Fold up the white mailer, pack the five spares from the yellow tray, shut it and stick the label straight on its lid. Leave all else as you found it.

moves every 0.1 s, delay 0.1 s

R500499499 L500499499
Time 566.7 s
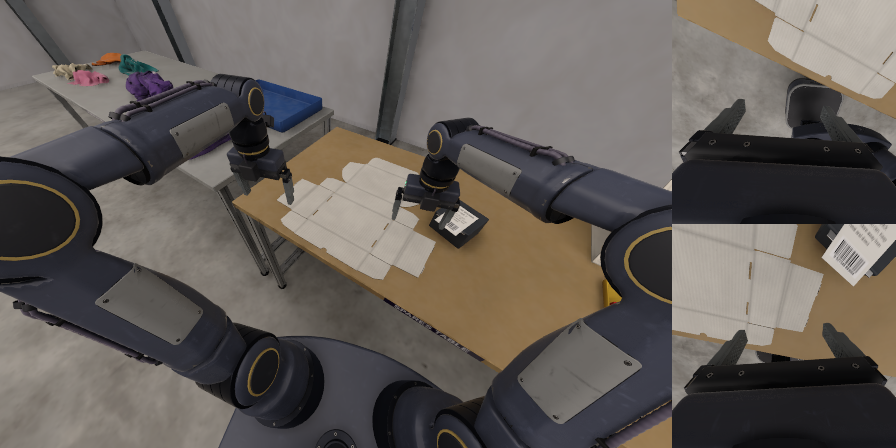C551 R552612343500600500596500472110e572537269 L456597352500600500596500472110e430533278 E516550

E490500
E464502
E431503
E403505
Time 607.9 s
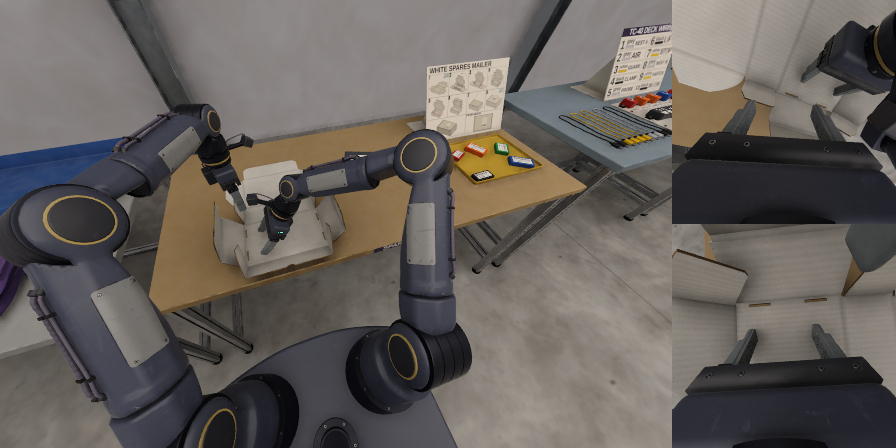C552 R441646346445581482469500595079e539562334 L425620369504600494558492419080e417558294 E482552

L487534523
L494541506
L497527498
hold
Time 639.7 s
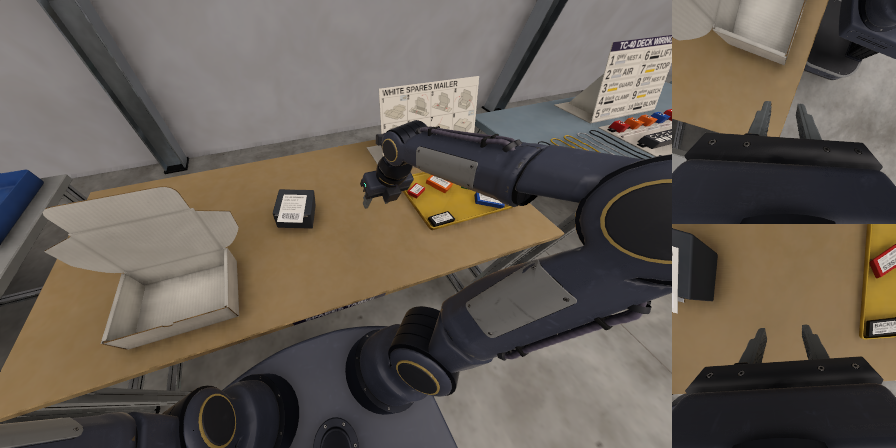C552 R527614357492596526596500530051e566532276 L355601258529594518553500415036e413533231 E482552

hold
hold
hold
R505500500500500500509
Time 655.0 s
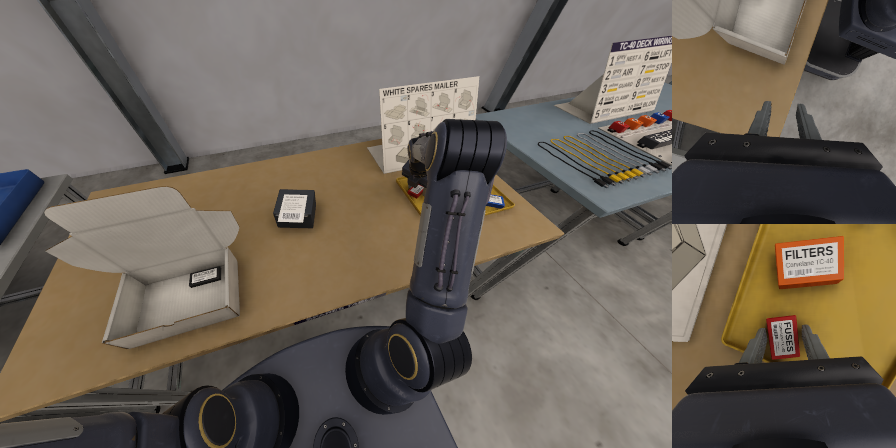C552 R576645403527593527571500429047e547549322 L355602258529594518553500415036e414533231 E482552

R501500499500500500497
hold
R500499499500500501497
hold
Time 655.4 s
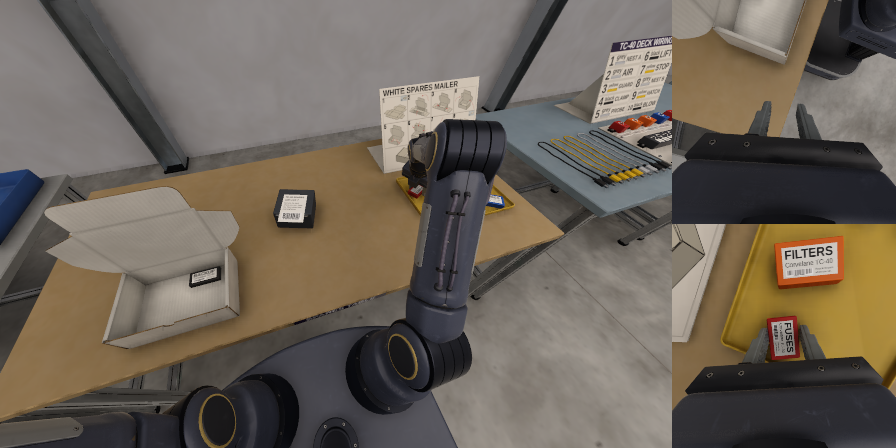C552 R576645403527593526571500429042e548549322 L355602258529594518553500415036e414533231 E482552

R500499500500500500497
hold
R500496499500500500497
R501479499
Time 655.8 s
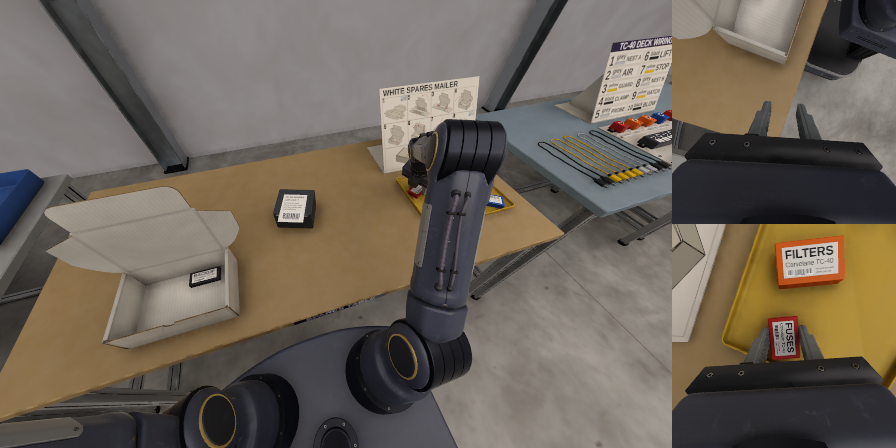C552 R576645403526593526571500429041e548549322 L355602258529594518553500415036e414533231 E482552

R501463499501500500497
R501471499
R500490499500500500500
R500499500
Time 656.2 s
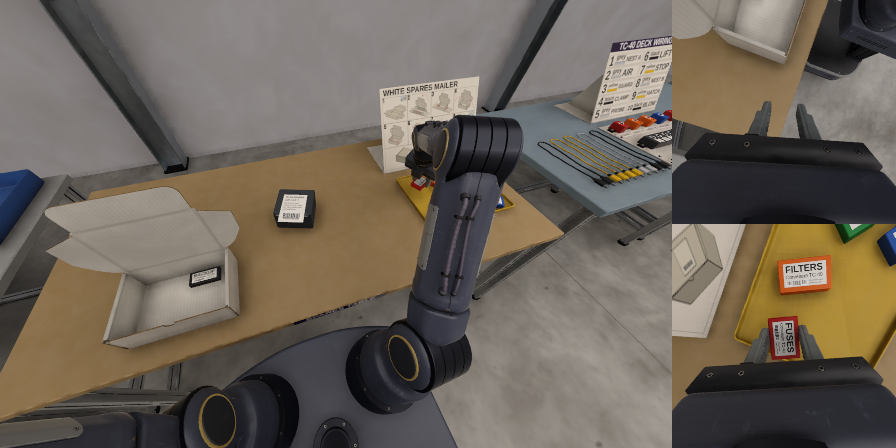C552 R576634403526593527571501429041e548546318 L355602258529594518553500415036e414533231 E482552

hold
R497499497500499500500
R479497482500496500500
R458494466500493500500
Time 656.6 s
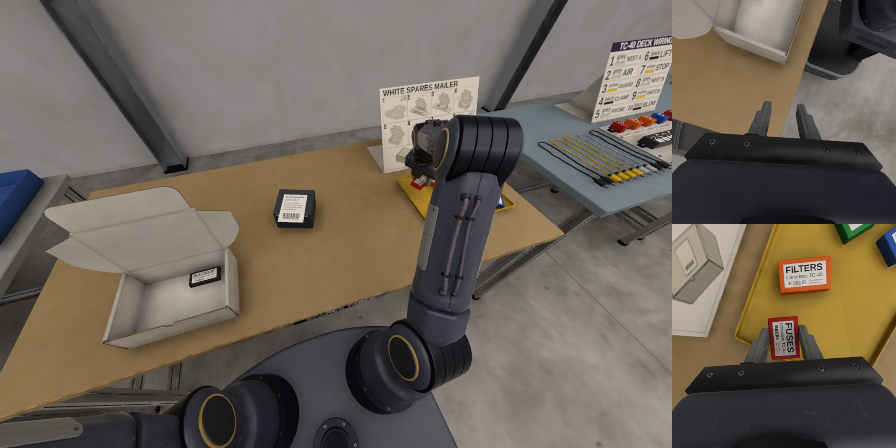C552 R574634402526593527572500430041e547544315 L355601258529594518553500415036e414533231 E482552

R449491459500492500500
R447492458500491500500
R448493459500491500500
R448493458499491500500
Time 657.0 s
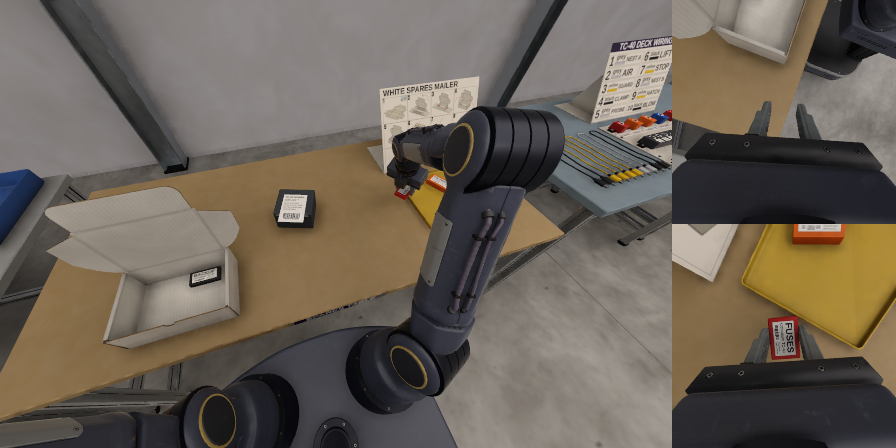C552 R553631385522593531580500440041e545535299 L355602258529594518553500415036e414533231 E482552

R447493458499491500500
R449493459500492500500
R447493458500491500500
R449493458499491500500
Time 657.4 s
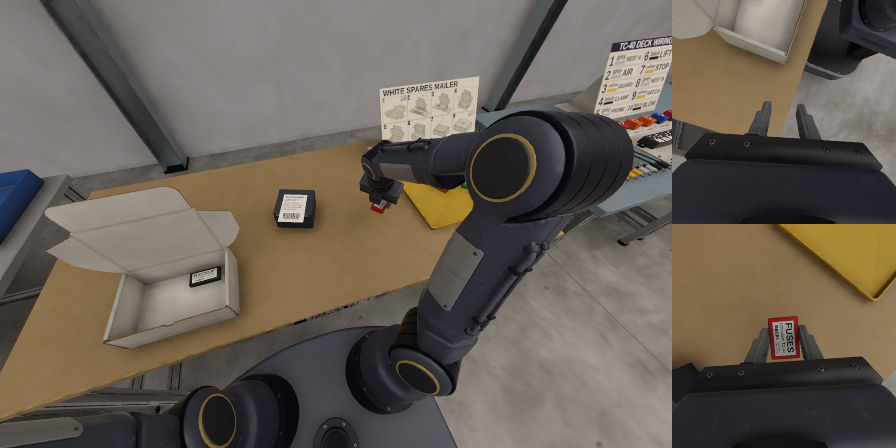C552 R530628367519592533587500451041e547531288 L355602258529594518553500415036e414533231 E482552

R448493458499491501500
R449493459500491501500
R448492458500491500500
R447492458499491500500
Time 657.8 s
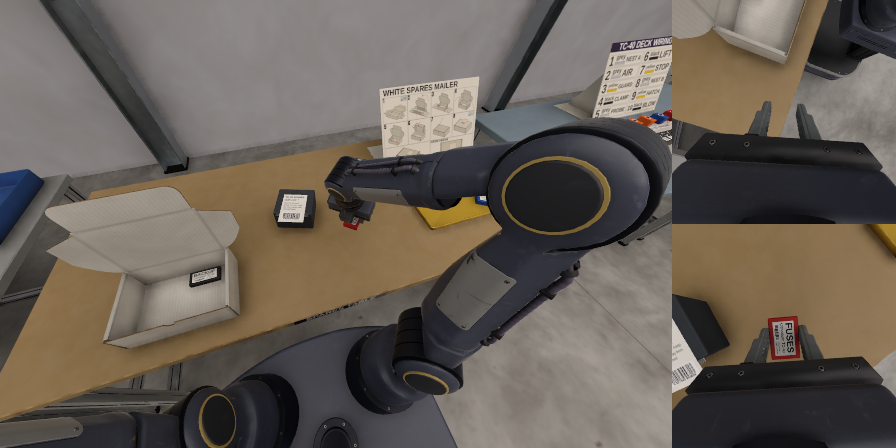C552 R507625350514592536593500464041e546529282 L355602258529594518553500415036e414533231 E482552

R446493458499491500500
R447493458500491501500
R447493459500491501500
R447494462499491500500
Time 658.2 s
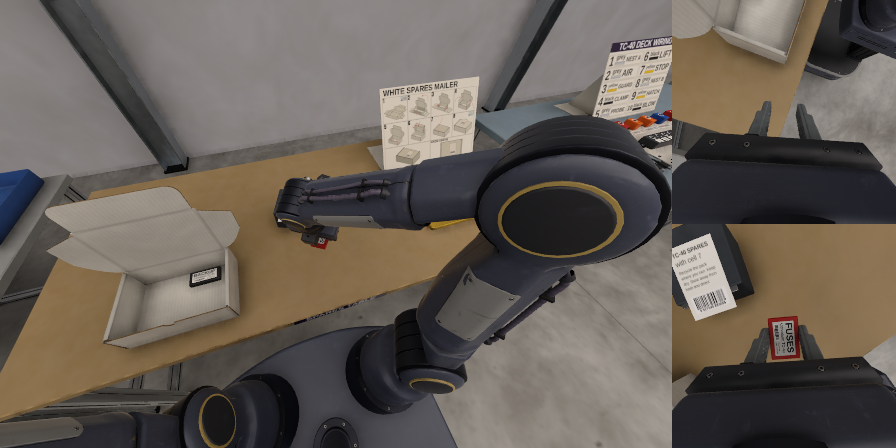C552 R484622332509592537597500477041e538529279 L355602258529594518553500415036e414533231 E482552

R445495464499490500500
R445496467500490501500
R444497471500489501500
R441498473500488500500
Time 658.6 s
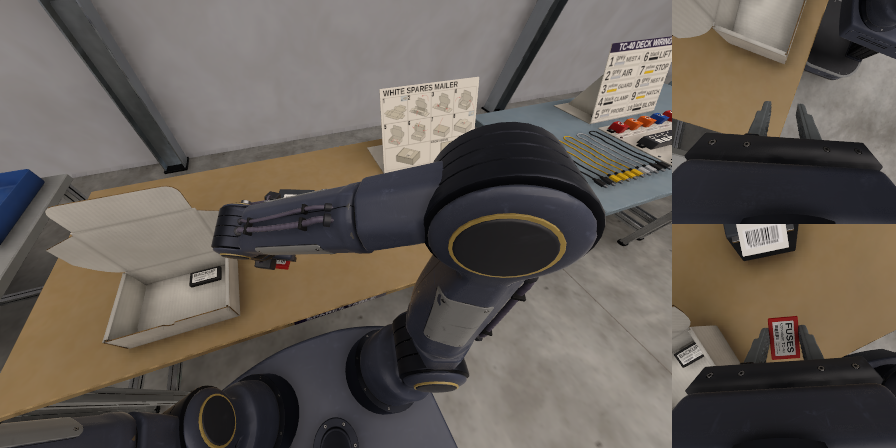C552 R459620317503593538600500491041e522530276 L355602258529594518553500415036e414533231 E482552

R443498477500489500500
R442499478499488501500
R442499480499488501500
R440499480500488501500
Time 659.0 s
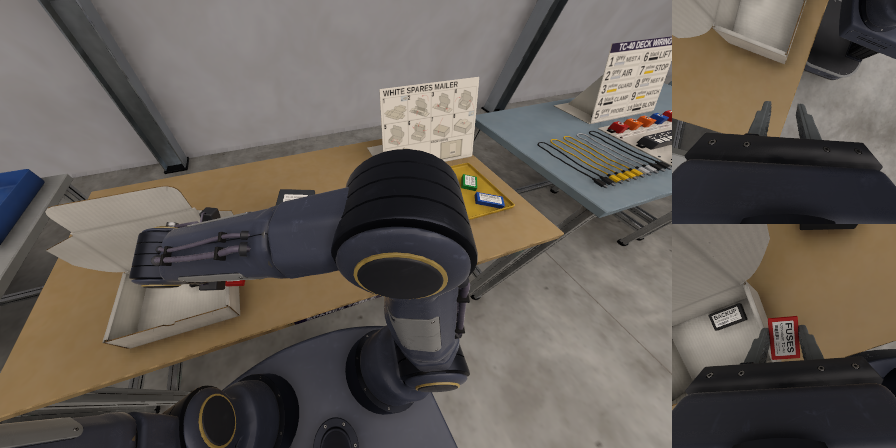C552 R434620307497593537600499509041e505536275 L355602258529594518553500415036e414533231 E482552

R441500480501488501500
R445504480500488501500
R456519484500491501500
R473534490500494501500
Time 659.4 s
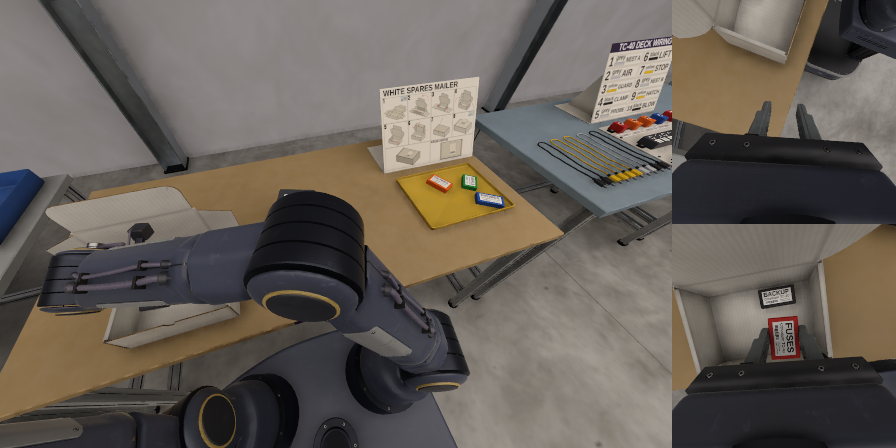C552 R409622298491593536597500526041e488546273 L355602258529594518553500415036e414533231 E482552

R487542496
R496544499
R501536500
R502525500500500500509
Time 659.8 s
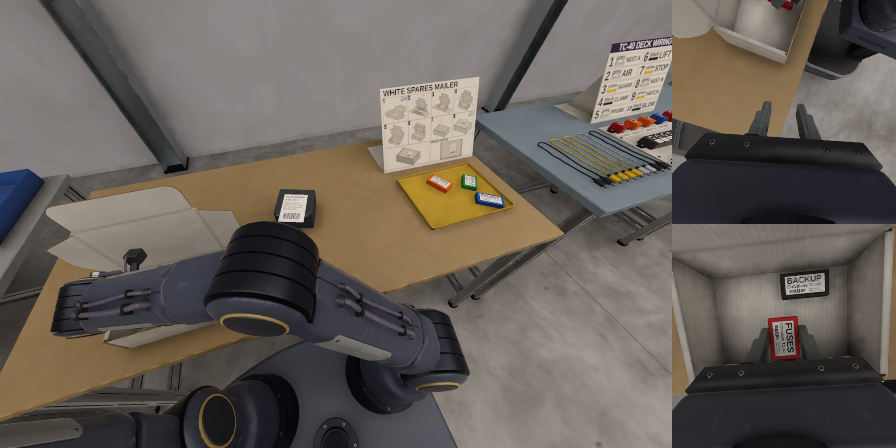C552 R404640296489593536596500529041e481553272 L356602258529594518553500415036e414533231 E482552

R502512500
hold
hold
hold
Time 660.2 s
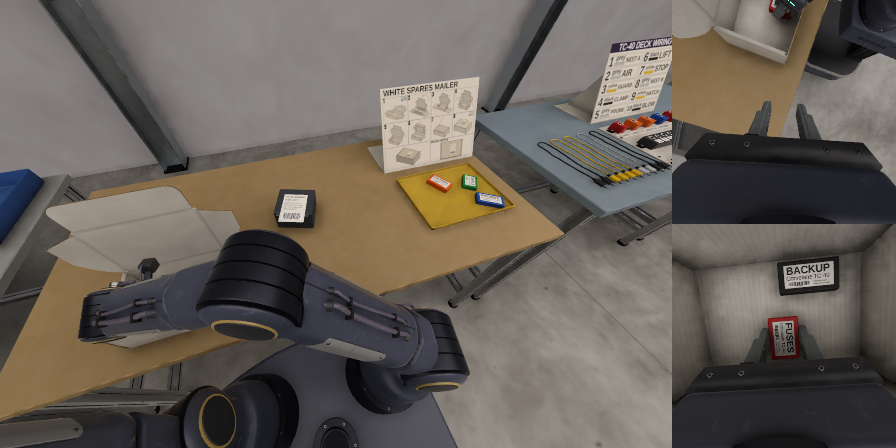C552 R404645296489593536596500529050e479554272 L356602258529594518553500415036e414533231 E482552

hold
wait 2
R501476500
R502453500
R507444501500499501500
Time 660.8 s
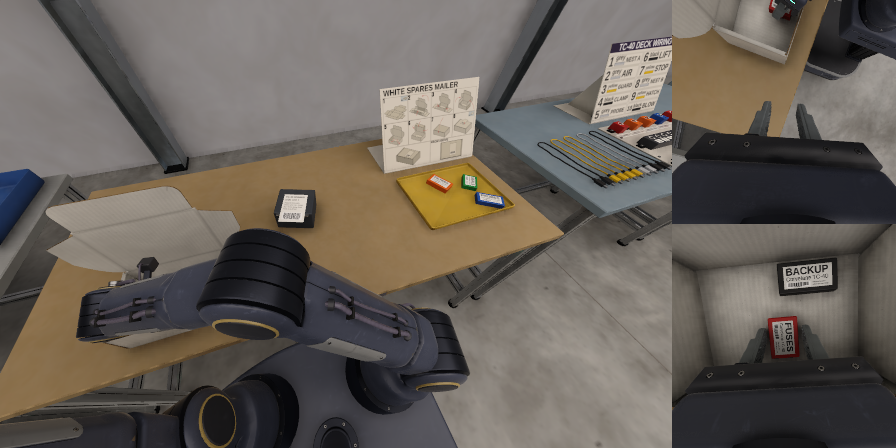C552 R404638297489593536596500529050e483550272 L356602258529594518553500415036e414533231 E482552

R516449504500498500508
R534466512500497500500
R552483518500495500515
R561495521501495500500
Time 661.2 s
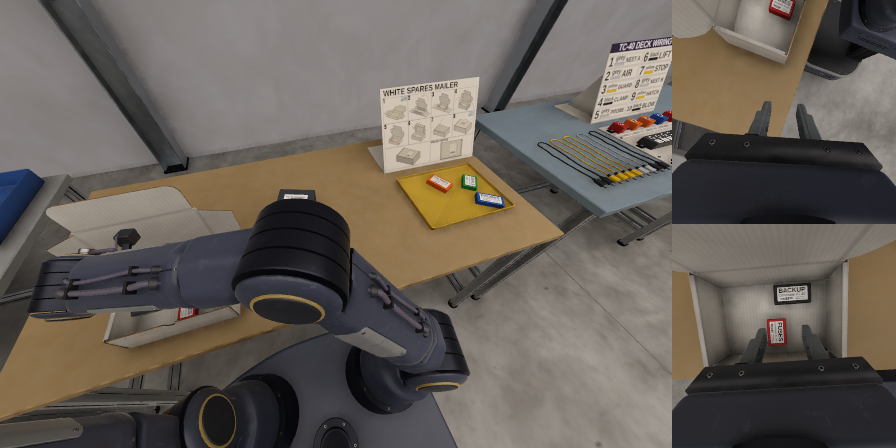C552 R414621300487593535594501533051e499539275 L356602258529594518553500415036e414533231 E482552

R565498522501494500515
R564500521500494499500
R563500522500495499500
R562500524500495499500
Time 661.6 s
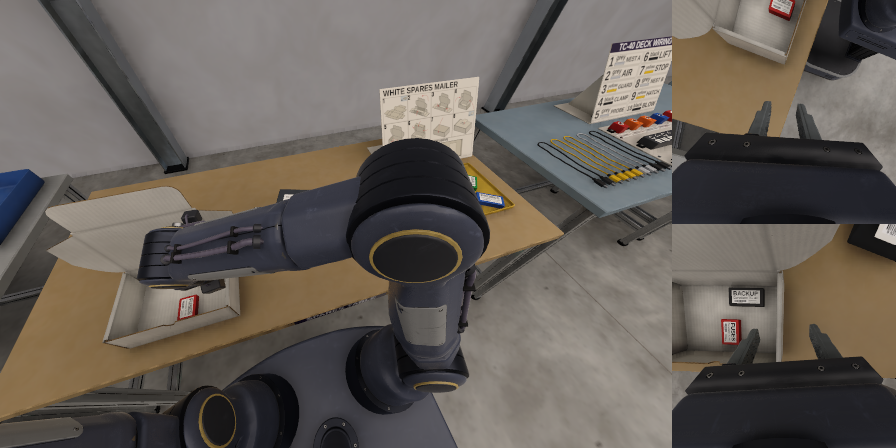C552 R440620309484593534591500541072e523531279 L355602258529594518553500415036e414533231 E482552

R562500527500495500500
R558501531500495500500
R556501536500495499500
R553501541500496499500
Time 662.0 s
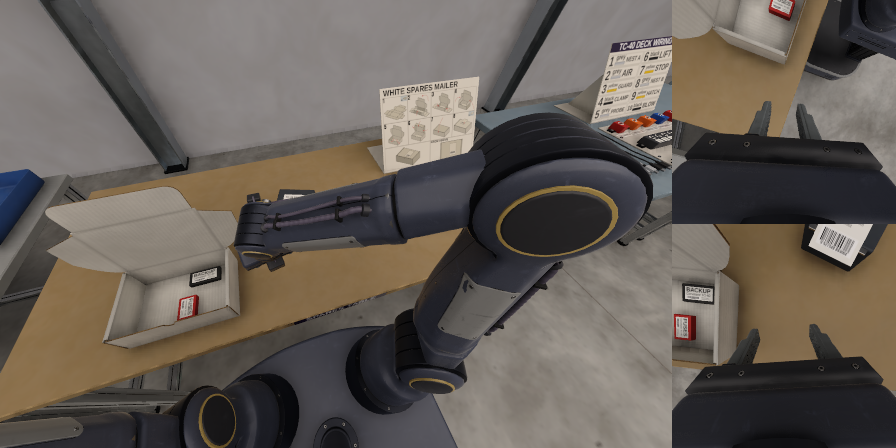C552 R466621322481593533588500548072e545529282 L355602258529594518553500415036e414533231 E482552

R550502543500497500500
R548502545500497500500
R547502546500497499500
R548502548500497499500
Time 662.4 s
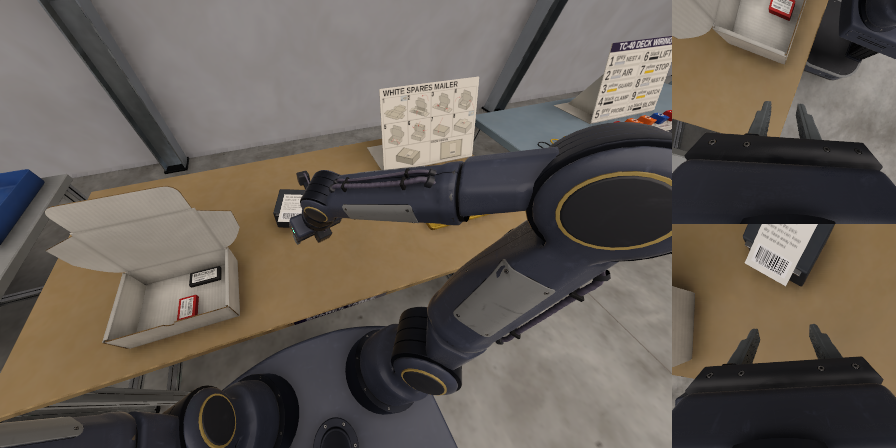C552 R487621341480593532585501553072e556531282 L355602258529594518553500415036e414533231 E482552

R547502547501497500500
R546501545501497500500
R547502546500496500500
R548502544500496499500
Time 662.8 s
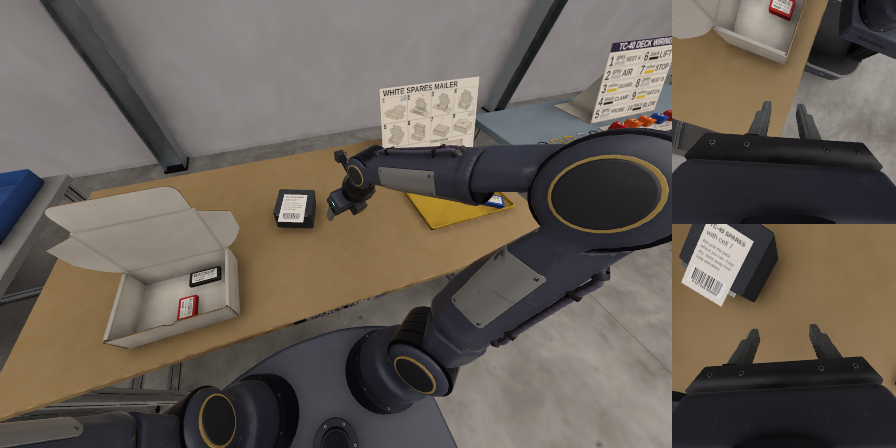C552 R508622361478593530582501557072e558532286 L355602258529594518553500415036e414533231 E482552

R550502542501496499500
R554502540501496500500
R555503536501497500500
R557502533501497500500
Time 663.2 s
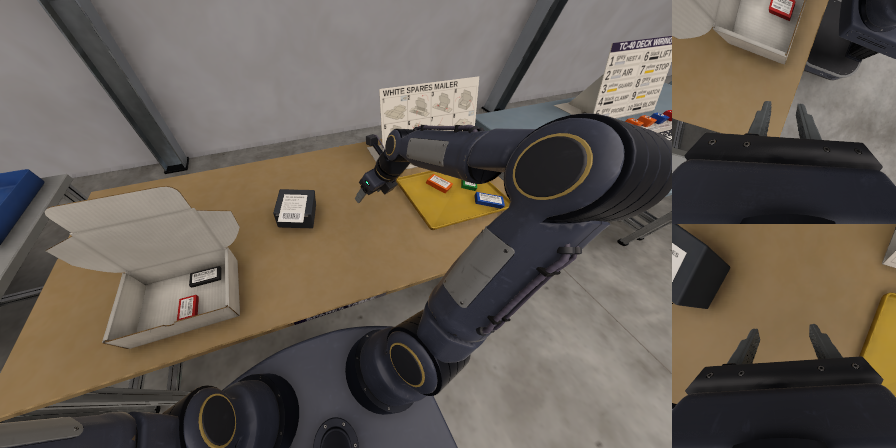C552 R529624379477593529579501561072e558535295 L355602258529594518553500415036e414533231 E482552

R559502531500496500500
R561502528500496500500
R561503526501496499500
R562503525501496499500
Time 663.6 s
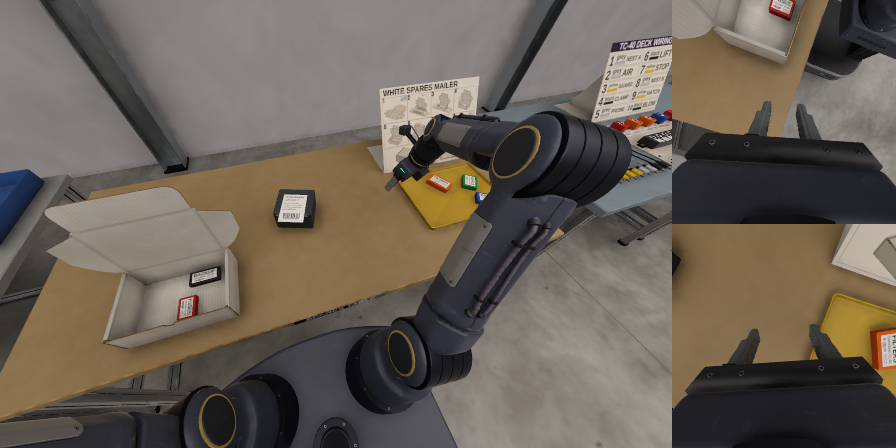C552 R555625392475593528576501565072e562541306 L355602258529594518553500415036e414533231 E482552

R561502525500497500500
R562502525500497500500
R560502524501496500500
R556502523501497500500
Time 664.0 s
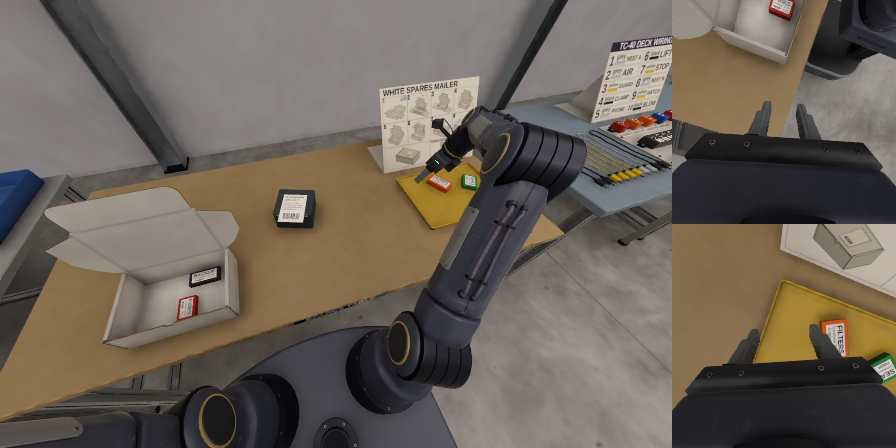C552 R581626403474593526572501569072e570554319 L355602258529594518553500415036e414533231 E482552

R550502521501498499500
R538501515501498499500
R519499507
R505498502
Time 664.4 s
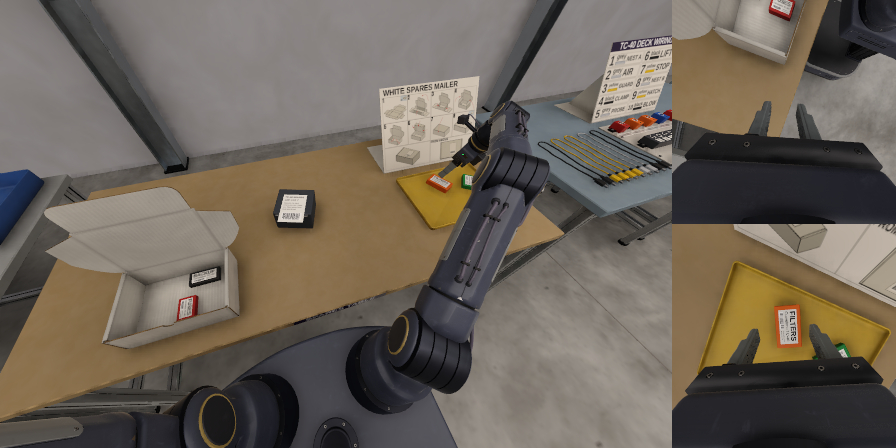C552 R600628411473593526569500572072e578569328 L355601258529594518553500415036e413533231 E482552

hold
hold
hold
hold
R499498499
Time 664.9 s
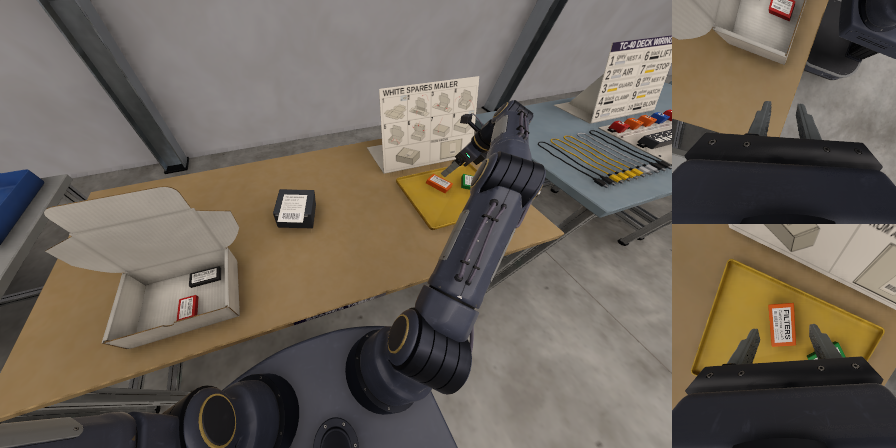C552 R600627411473593526569500572072e578569328 L355601258529594518553500415036e413533231 E482552

hold
hold
hold
R497520500
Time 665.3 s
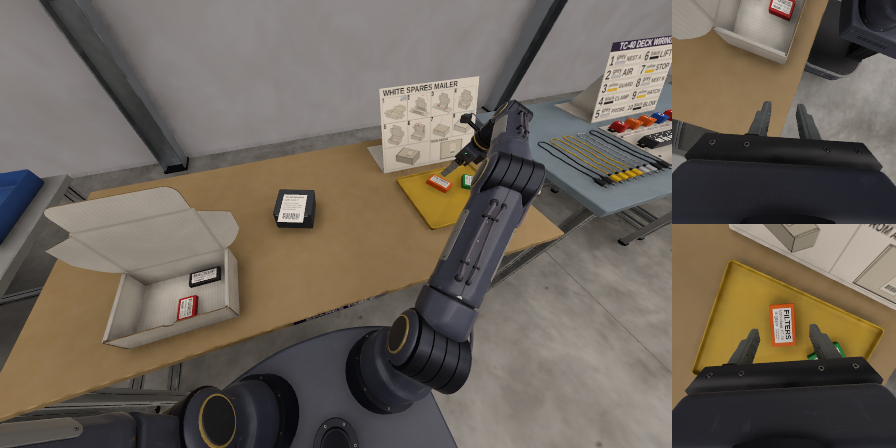C552 R600627411473593526569500572072e577568328 L355601258529594518553500415036e413533231 E482552

R494540501500501500497e496505506
R493544502
R495532503
R498517501
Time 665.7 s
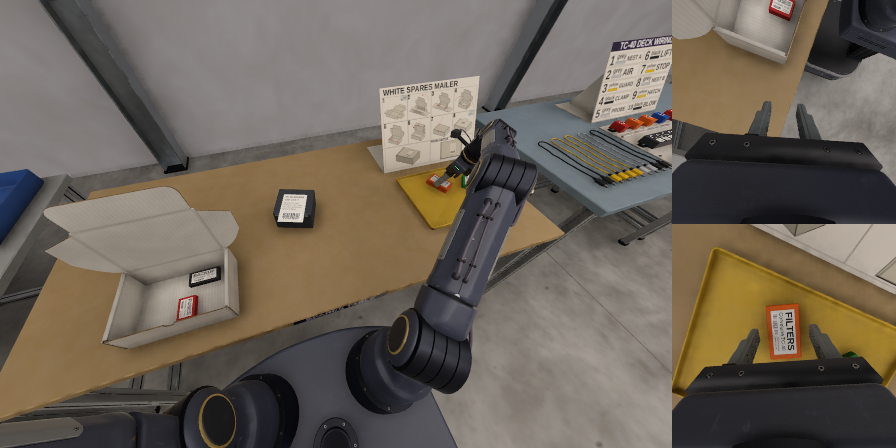C552 R598643412473593526570500571069e576571330 L355601258529594518553500415036e413533231 E482552

R500505499500500500497
hold
R500499499500500500497
hold
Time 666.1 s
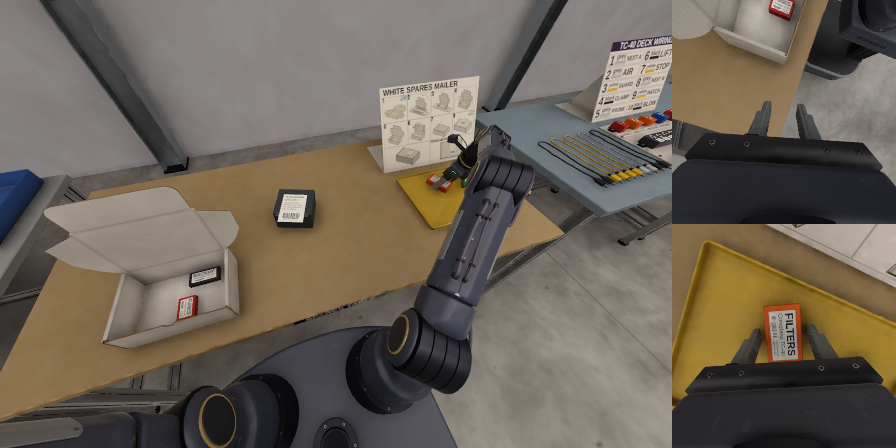C552 R598645412473593526570500571063e577572330 L355601258529594518553500415036e413533231 E482552

R500499499500500500497
hold
R500499499500500500497
hold
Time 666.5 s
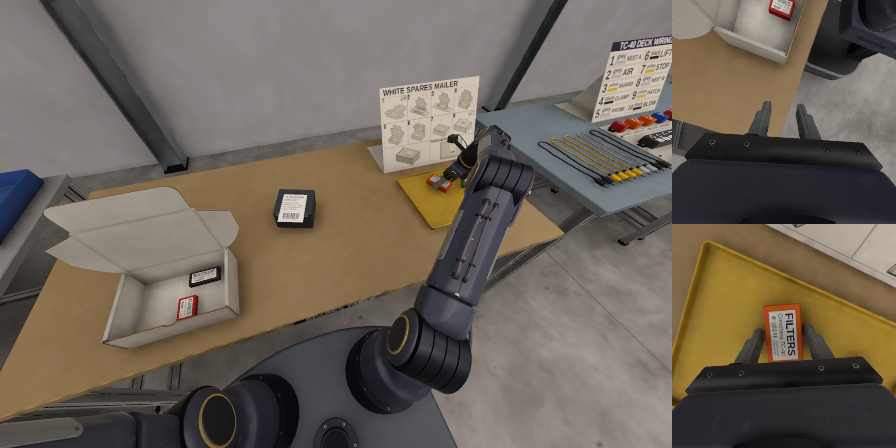C552 R598645412473593526570500571057e577572330 L355601258529594518553500415036e413533231 E482552

R500499499500500500497
hold
R500499499500500500497
hold
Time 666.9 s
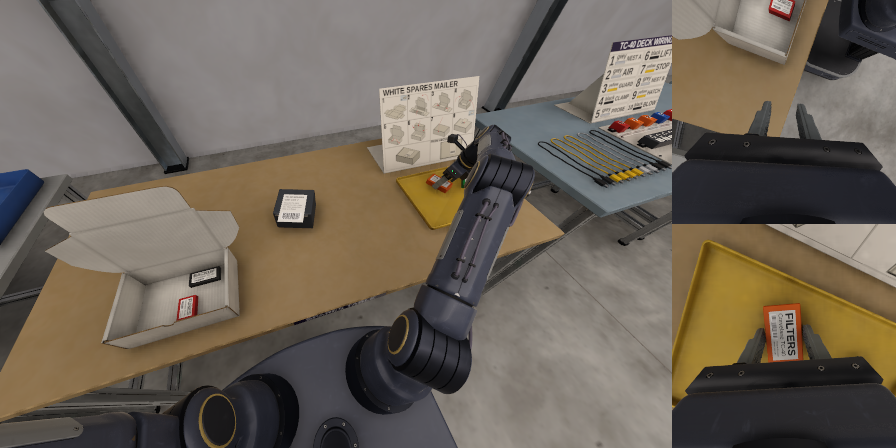C552 R598645412473593526570500571051e577572330 L355601258529594518553500415036e413533231 E482552

R500499500501500500497
hold
R500499499500500500497
hold
R500496499500500500497
